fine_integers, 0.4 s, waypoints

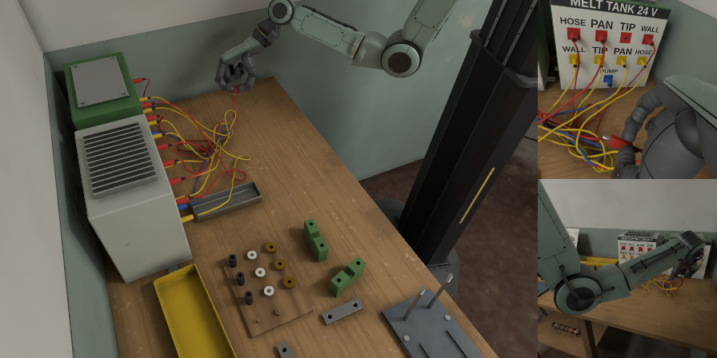R 602 -161 139, 12 37 -92, 95 -31 0, 0, tips 23 43 128, 27 67 131, 8 54 75, -14 52 67. Base. Camera 647 813 827, -10 -66 -74, -99 15 -1
60246,-16122,13909,-23203,-16794,-4693,0,2337,4273,12845,2749,6686,13074,833,5385,7527,-1356,5151,6671,0,0,0

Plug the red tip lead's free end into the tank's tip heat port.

64350,-16709,15647,-25848,-13427,-5256,0,2581,6126,11793,2755,5014,12076,833,5420,7525,-1357,5157,6710,4,0,-1
